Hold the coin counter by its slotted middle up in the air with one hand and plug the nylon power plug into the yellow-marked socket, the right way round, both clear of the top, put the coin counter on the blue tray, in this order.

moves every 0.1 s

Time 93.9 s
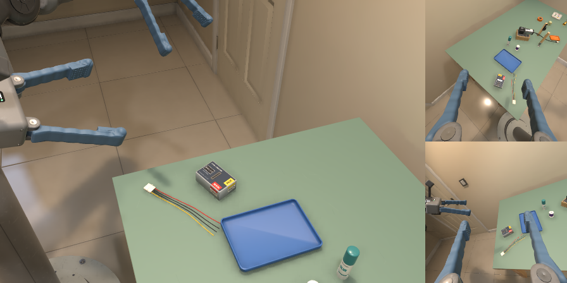C544 R460598373577532555547528416124e382623273 L488611442559570461442503418124e436608538

R500500500500500500479 L500500500500500500490
R502503501500501501500 L502504499
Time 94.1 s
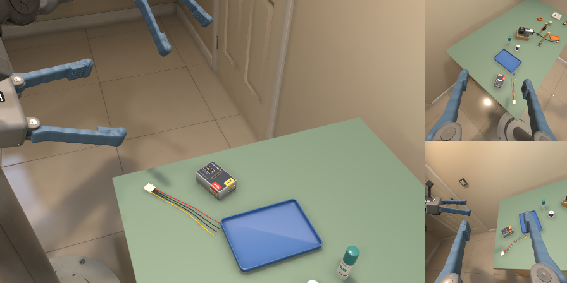C544 R460598373577532555547528416124e382623273 L488611442559570461442503418124e436608538

R505508502500502503460 L505511497500501501478
R512518505499504506460 L510524493501502501500
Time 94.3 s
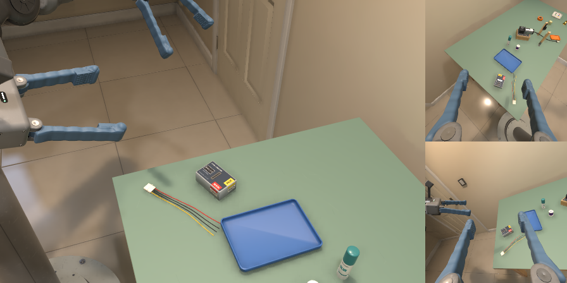C544 R461600373577534554545529416086e383623273 L489613441559571461442503419119e436608538

R518530508498506510460 L515538489501504502476
R524543513497509514460 L519553486501505503500
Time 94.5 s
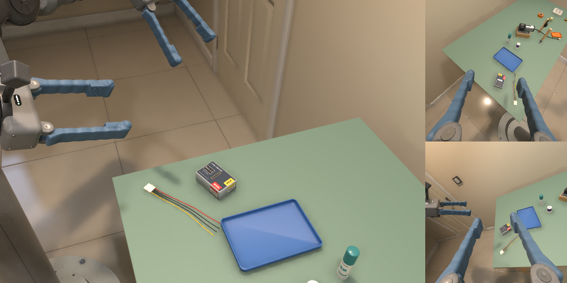C544 R464605375577539550541531414052e385623275 L492620439557572460440503420100e436611537

R529556517497511518470e537502527 L520564483501506503500e505553484
R530565520496513521500e541503533 L518572480501506503500e502563479
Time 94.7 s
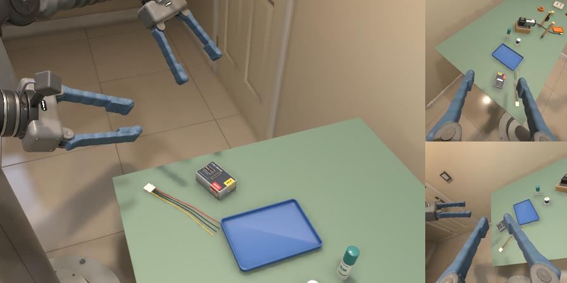C544 R469615378575548545532533411036e391623279 L495631437554573459437502422100e437619535

R527571522496515523500e543502538 L515576479502506503500e498567475
R521573524495516525500e542499541 L511578479502506503500e492566474
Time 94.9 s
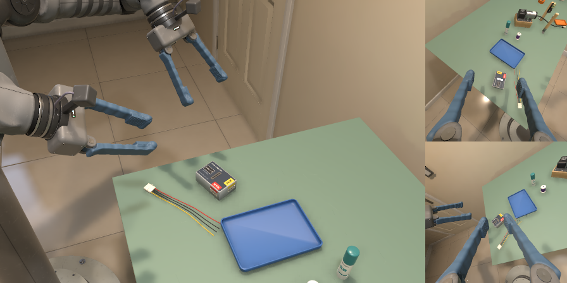C544 R474627381572559538519535408036e398624285 L498643433551575458434502425100e437629531

R515575526495517526500e541498544 L507578479502506503503e486564474
R508575527495517527500e540497546 L504577479501507503503e481559474
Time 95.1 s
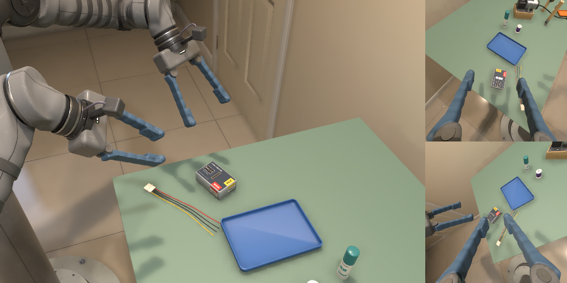C544 R476639386565570529505534406036e405624292 L499656430548576457432502427100e436640527

R502575529495518528500e537496549 L501576480501506503508e478554474
R494574531494519529500e536495553 L500570481501506503500e479546476
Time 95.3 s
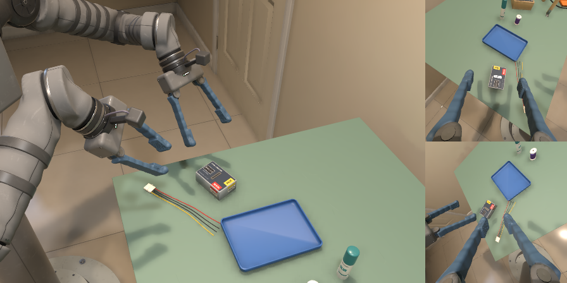C544 R476652391555581521490531406036e411623300 L499669426545578455429500430103e432649523

R488572533494519530500e533495557 L501561483501504502509e482538477
R482567536494519530500e530495560 L503546486501503501500e487528481
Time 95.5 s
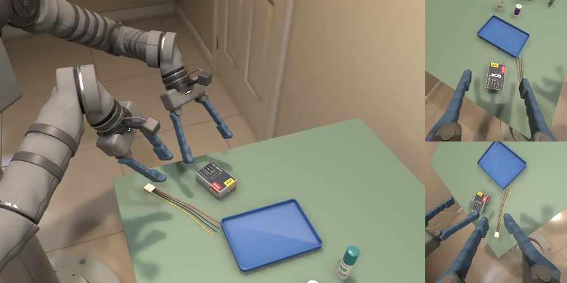C544 R474664396542590513475525406036e417623309 L500679424542579455427500432112e429656519

R477563538494520531500e526497562 L503531490e492519486
R474554537495519529500 L503517494
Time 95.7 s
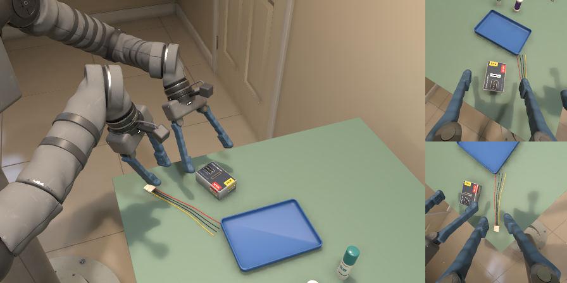C544 R472672401531595507464519409036e422622319 L500683422542579455427500432112e428660516

R474545534496517526500
R478532527497513520500
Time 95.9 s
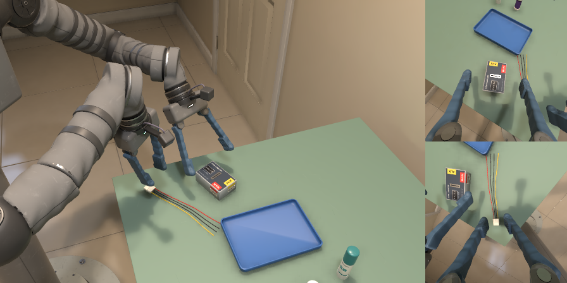C544 R466682408512599501450507414036e425622329 L501685421542579455426500432112e427661515

R484522521498509515500
R490512513499505509500
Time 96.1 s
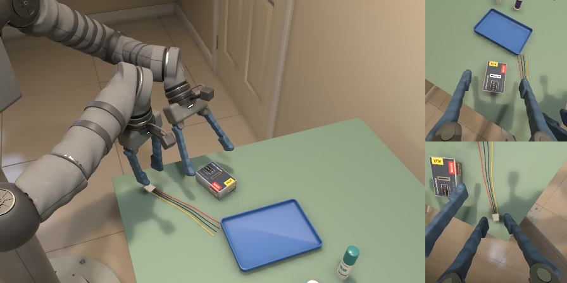C544 R464685411504600499445502416036e426622335 L501685421542579455427500432112e427661515

hold
hold
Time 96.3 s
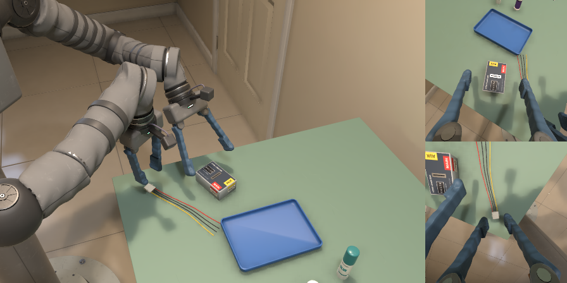C544 R463686412502600499444500417036e426622337 L501685421542579455427500432112e427661515

hold
R500501501500500500500 L500501500
R500504500 L501503499
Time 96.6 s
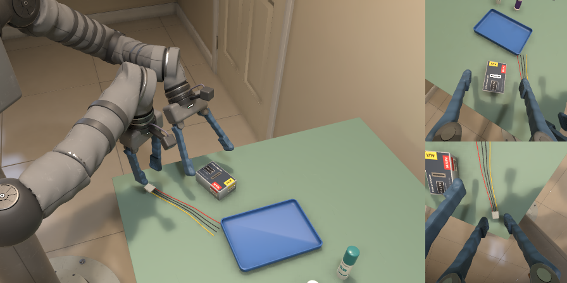C544 R463686412502600499444500417036e426623337 L501685421542579455427500432112e427661515

R501507500500501500500 L502506498500500500496
R501513500 L503512497
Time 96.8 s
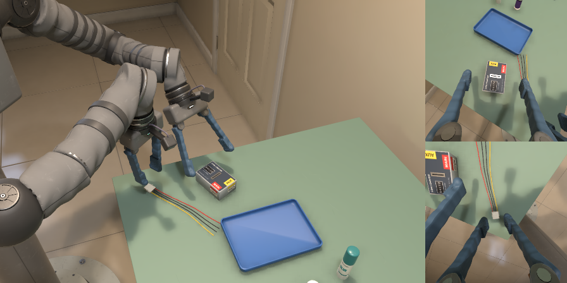C544 R463687412502600499444500417036e426623338 L501686421542579455427500432112e427661515

R502519500500502500497 L504517496500500500487
R502524501 L505522494e494512489
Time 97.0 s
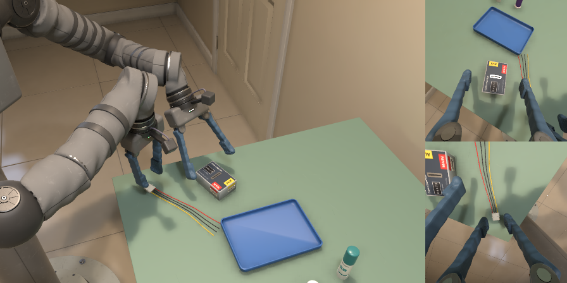C544 R463690412501600499443500418036e426625338 L501688421542579455426500432110e427663514

R503526501500502500500 L507524493500500500480e494514487
R502524501 L507524493e495513487
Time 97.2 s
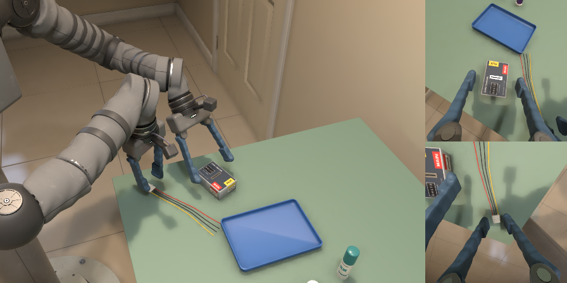C544 R464694413501600499443500418033e425628339 L502692419542579455426500432090e426665512

R501520500 L506520494500500500496e496510489
R500514500 L504514495
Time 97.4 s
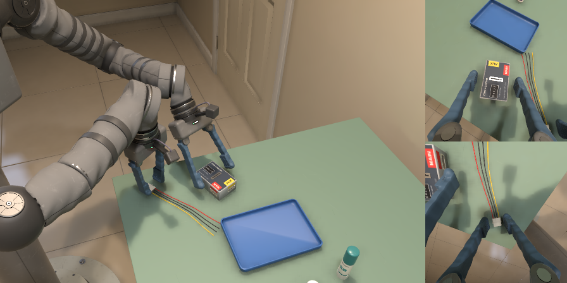C544 R464698413501600499442500418033e424630340 L504696418541579455426500432086e425667510

R500509500 L503509497
L502505498
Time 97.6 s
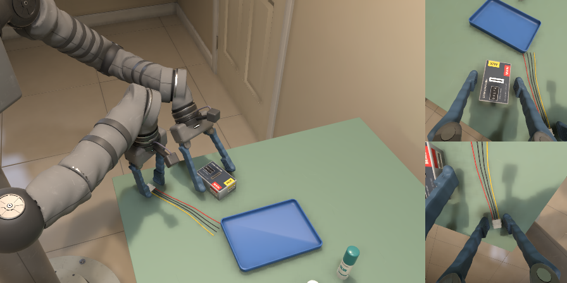C544 R464700413501600499442500419033e424631340 L504698418542579455426500432086e425668509

hold
hold
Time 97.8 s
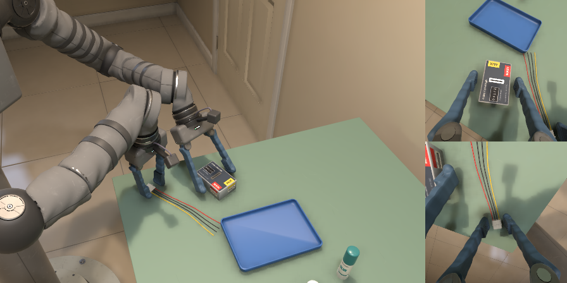C544 R464700413501600499442500419033e424631340 L504698417542579455426500432086e425668508

L500500500500500500460
L500500500500500500460
L500500500500500500460
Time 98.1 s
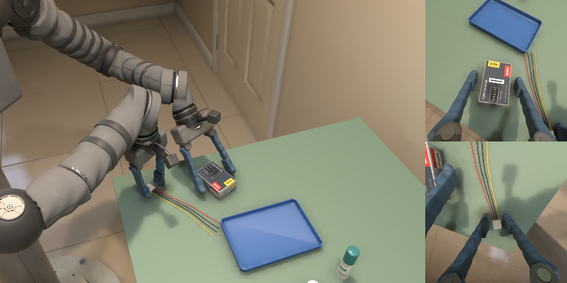C544 R464700413501600499442500419033e424631340 L504698417542579455426500432086e425668508

hold
L500500500500500500460
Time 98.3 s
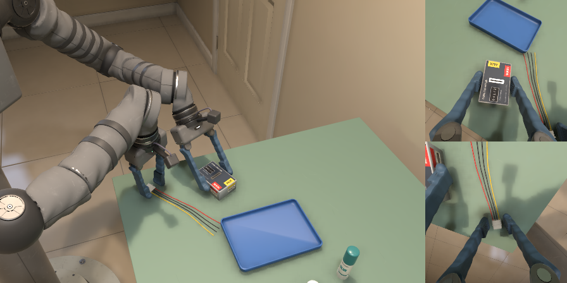C544 R464700413501600499442500419033e424631340 L504698417542579455426500432059e425668508

L500500500500500500460
L500500500500500500490
L500500500500500500490
L500500500500500500490
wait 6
R500501499
